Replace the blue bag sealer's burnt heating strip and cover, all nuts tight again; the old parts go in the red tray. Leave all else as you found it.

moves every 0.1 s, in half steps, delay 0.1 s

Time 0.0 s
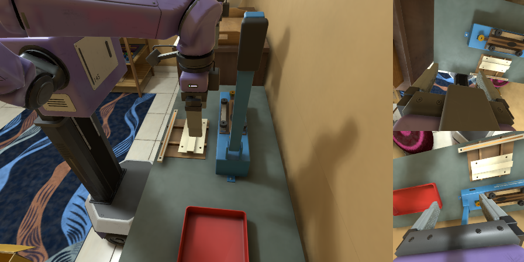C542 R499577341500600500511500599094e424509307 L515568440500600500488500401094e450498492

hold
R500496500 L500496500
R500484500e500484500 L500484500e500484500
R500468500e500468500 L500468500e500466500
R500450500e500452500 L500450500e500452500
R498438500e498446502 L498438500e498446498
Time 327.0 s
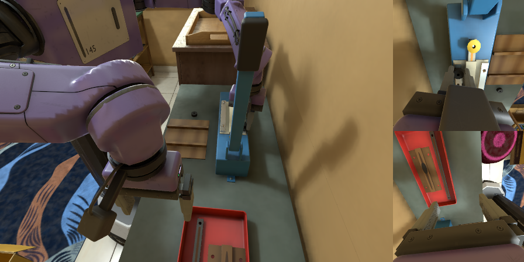C542 R482586290500600500401500511094e400513279 L534609371500600500414500551024e516535450

L498498501500632500500
L498498501500632500500e498526501
L498498501500632500500
L498498501500632500500e497526504
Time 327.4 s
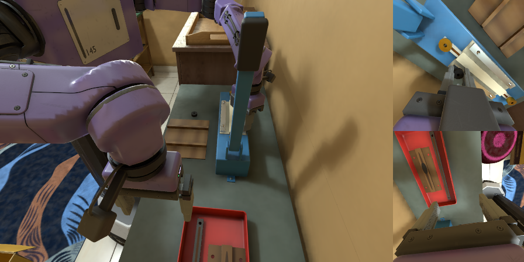C542 R482586290500600500401500511094e400513279 L534609371500600500477500597024e515539451

L498498501500634500500
L498498501500634500500e497526502
L498498501500632500500
L498498501500632500500e496524500
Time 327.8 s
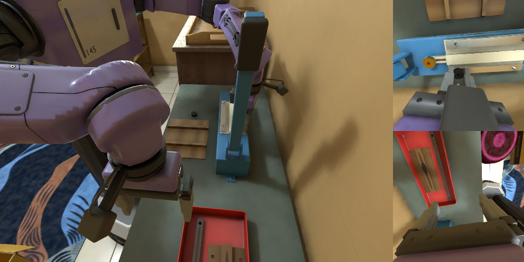C542 R482586290500600500401500511094e400513279 L534609371500600500555500584024e515543452

L498498501500632500500
L498498501500626500500e496522500
L498498501500588500500
hold
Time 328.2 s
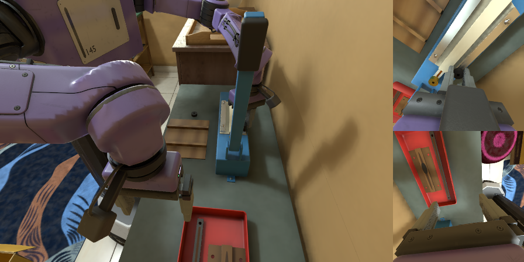C542 R482586290500600500401500511094e400513279 L534609371500600500598500521024e514547452

L498498501500514500500
hold
hold
L498498501500456500510
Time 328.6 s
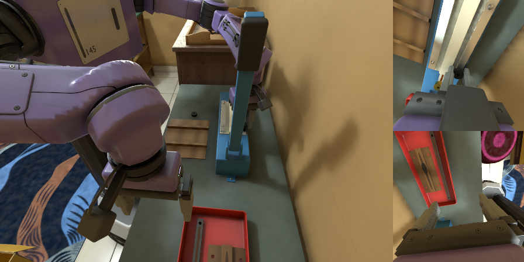C542 R482586290500600500401500511094e400513279 L534609371500600500600500510024e514547452

L498498501500410500508e504482500
L499498503500378500500e504482500
L501500502500368500500
L501500502500368500500e503482498
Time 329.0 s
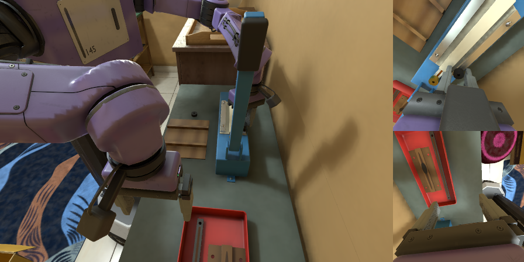C542 R482586290500600500401500511094e400513279 L534609371500600500582500558032e515544452

L502500499500368500500
L500500500500368500500e503480494
L500500500500368500500
L500500500500368500500e503480496
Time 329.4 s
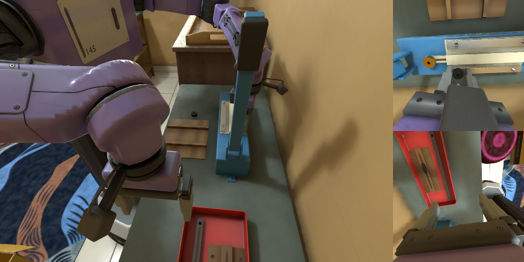C542 R482586290500600500401500511094e400513279 L534609371500600500515500599032e515540451

L500498500500368500500
L500500500500368500500e502480495
L500498500500368500500
L498500501500366500500e501480490
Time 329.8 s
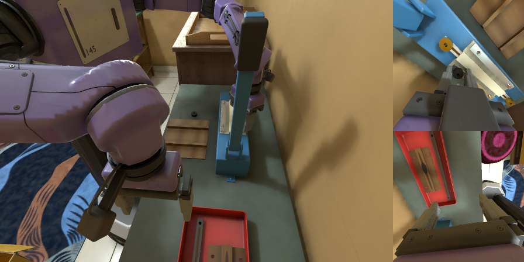C542 R482586290500600500401500511094e400513279 L534609371500600500439500579032e516536451

L500498500500366500500
L500500500500368500500e500478496
L500500500500368500500
L501500502500368500500e499474494
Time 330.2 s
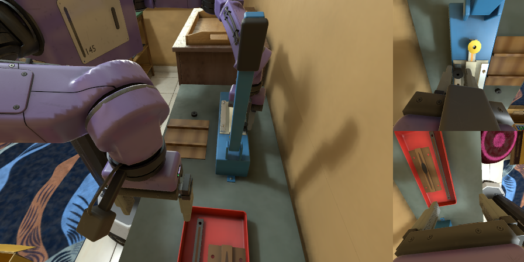C542 R482586290500600500401500511094e400513279 L534609371501600500401501510032e516532449

L500498500498368501500
L500500500498368501500e498474492
L500500500500368500500
L501500502500368500500e497476490
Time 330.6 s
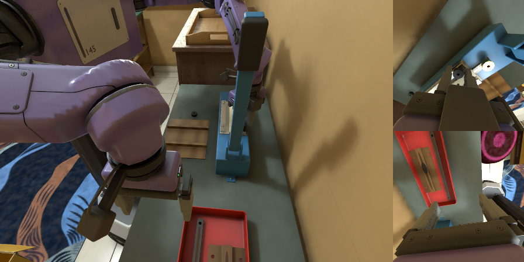C542 R482586290500600500401500511094e400513279 L534609371500600500424500435032e515526448

L500498500500368500500
L498500501498368501500e496474489
L500500500500368500500
L501500502500368500500e493474488
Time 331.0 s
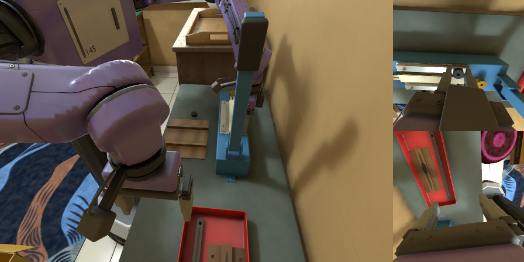C542 R482586290500600500401500511094e400513279 L534609371500600500494500400032e514521445

L500500500500382500468
L500500500500456500500
L498498501500542500500e504512507
L498498501500604500500
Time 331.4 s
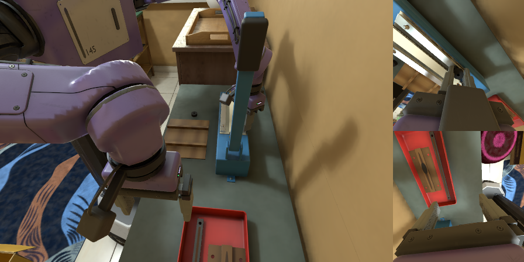C542 R482586290500600500401500511094e400513279 L534610371500600500545500411023e513519444

L498498501500628500500
L498498501500634500500e507530517
L498498501500634500500
L498498501500632500500e506536515
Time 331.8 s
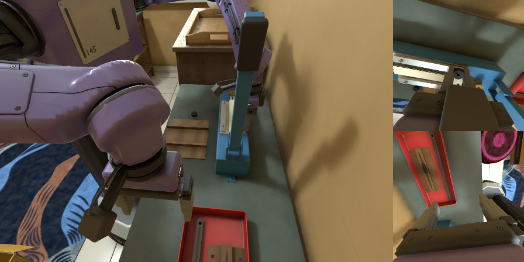C542 R482586290500600500401500511094e400513279 L534610371500600500472500404023e515524447

L498498501500632500500
L498498501500632500500e504532511
L498498501500632500500
L498498501500632500500e501530511
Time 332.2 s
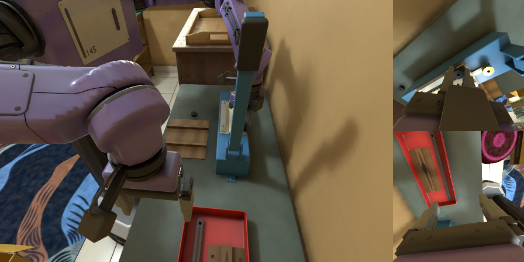C542 R482586290500600500401500511094e400513279 L534610371500600500411500454023e515529449

L498498501500632500500
L499498503500632500500e501528506
L499498503500632500500
L499498503502632499500e499528503
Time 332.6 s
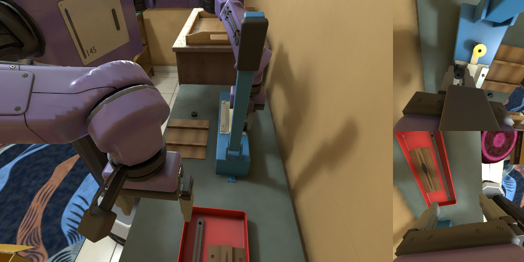C542 R482586290500600500401500511094e400513279 L534610371500600500405500532023e516534450

L499498503502632499500
L499498503500632500500e499526503
L498498501500632500500
L498498501500634500500e498526501
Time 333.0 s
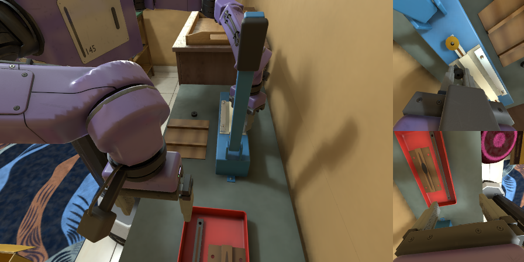C542 R482586290500600500401500511094e400513279 L534610371500600500458500591023e515538451

L498498501500634500500
L498498501500634500500e497528502
L498498501500626500500
L498498501500588500500
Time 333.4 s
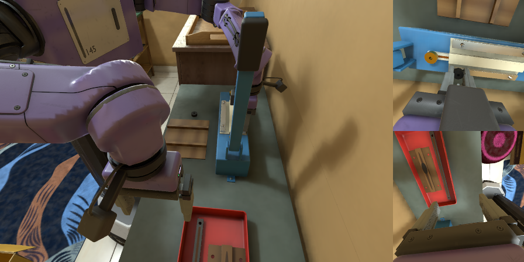C542 R482586290500600500401500511094e400513279 L534610371500600500536500593023e515543452

L501498502500546500500
hold
hold
hold
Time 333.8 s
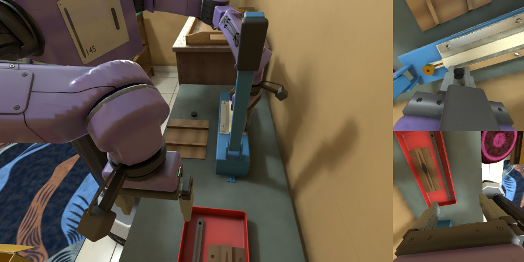C542 R482586290500600500401500511094e400513279 L534610371500600500560500580023e515543452

L500498500500504500510
hold
hold
hold
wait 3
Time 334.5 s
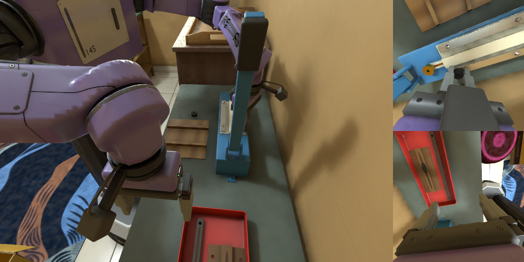C542 R482586290500600500401500511094e400513279 L534609371500600500561500579033e515543451

hold
L498496501
L497474504
L493454508500494500500e505480513
